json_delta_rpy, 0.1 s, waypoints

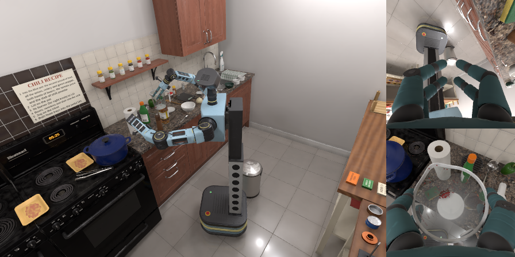R 544 -282 1271, 66 0 -75, -1 -100 0, 112, tips 19 -67 128, 19 67 129, -19 60 133, -19 -62 132. L 515 67 1078, -35 -32 -88, 33 -92 21, 14, tips 18 17 129, 19 -14 128, -19 -14 128, -19 14 128. Base. Camera -104 1263 1984, 20 -81 -56, -98 -17 -10

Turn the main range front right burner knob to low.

{"right": {"position": {"x": -0.8, "y": -0.4, "z": 0.6}, "rotation": {"roll": -0.5, "pitch": -0.3, "yaw": 0.4}, "grip": 0.92, "thumb": {"thumb_x": -1.2, "thumb_y": 18.7, "thumb_z": 4.9}, "index": {"index_x": 2.0, "index_y": -29.1, "index_z": 5.0}, "middle": {"middle_x": 2.0, "middle_y": -58.1, "middle_z": -4.0}, "ring": {"ring_x": 2.0, "ring_y": 60.0, "ring_z": -2.0}}, "left": {"position": {"x": -17.0, "y": 2.6, "z": -31.5}, "rotation": {"roll": -1.6, "pitch": 23.4, "yaw": 20.5}, "grip": 0.28, "thumb": {"thumb_x": 0.0, "thumb_y": 8.0, "thumb_z": 2.5}, "index": {"index_x": 0.0, "index_y": -10.2, "index_z": 2.9}, "middle": {"middle_x": 0.0, "middle_y": -10.2, "middle_z": 2.9}, "ring": {"ring_x": 0.0, "ring_y": 10.2, "ring_z": 2.8}}, "base": {"forward": -0.2, "left": -0.3, "turn_left": 0.0}}
